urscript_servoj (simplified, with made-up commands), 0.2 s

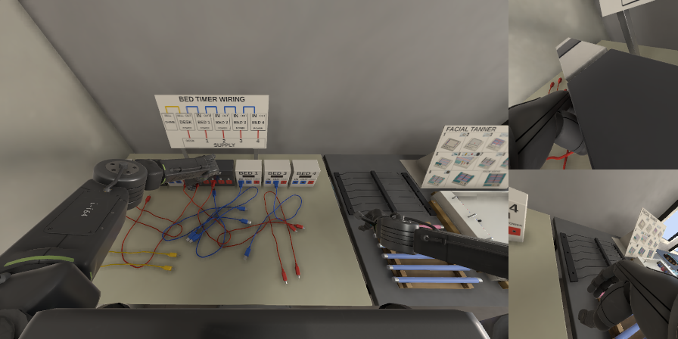R joints 78 87 -124 131 12 -65 124, 359 -380 133, 10 10 -99, 71 -71 0, 27, tips 13 19 104, 17 59 105, 3 59 105, -11 59 102, -23 62 91. L joints 71 22 -115 57 56 -75 144, 588 269 46, 14 -1 -99, -6 -100 0, 9, tips 12 -29 104, 18 -50 106, 3 -50 106, -10 -46 102, -24 -46 92. Torso joints 840. Base. Head 0 50. Camera 128 -1 705, 64 0 -77, 0 -100 0
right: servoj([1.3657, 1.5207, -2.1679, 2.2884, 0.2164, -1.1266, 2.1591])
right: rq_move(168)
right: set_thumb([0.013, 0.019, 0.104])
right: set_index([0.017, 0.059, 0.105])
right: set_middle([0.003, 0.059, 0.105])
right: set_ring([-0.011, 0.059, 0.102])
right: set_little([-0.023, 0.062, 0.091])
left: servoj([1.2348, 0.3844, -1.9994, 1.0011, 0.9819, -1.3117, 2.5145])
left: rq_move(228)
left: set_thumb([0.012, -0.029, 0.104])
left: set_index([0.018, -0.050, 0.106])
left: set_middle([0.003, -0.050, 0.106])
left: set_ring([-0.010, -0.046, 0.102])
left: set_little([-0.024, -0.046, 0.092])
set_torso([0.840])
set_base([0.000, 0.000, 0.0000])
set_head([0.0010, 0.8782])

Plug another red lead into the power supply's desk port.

right: servoj([1.3651, 1.5245, -2.1684, 2.2926, 0.2131, -1.1279, 2.1597])
right: rq_move(167)
right: set_thumb([0.013, 0.020, 0.104])
right: set_index([0.017, 0.060, 0.106])
right: set_middle([0.003, 0.060, 0.105])
right: set_little([-0.023, 0.061, 0.092])
left: servoj([1.2378, 0.3919, -1.9992, 1.0158, 0.9778, -1.3145, 2.5222])
left: rq_move(176)
left: set_thumb([0.013, -0.019, 0.104])
left: set_index([0.018, -0.059, 0.105])
left: set_middle([0.003, -0.059, 0.105])
left: set_ring([-0.011, -0.060, 0.103])
left: set_little([-0.024, -0.057, 0.092])
set_base([0.000, 0.000, -0.0003])
set_head([0.0000, 0.8783])
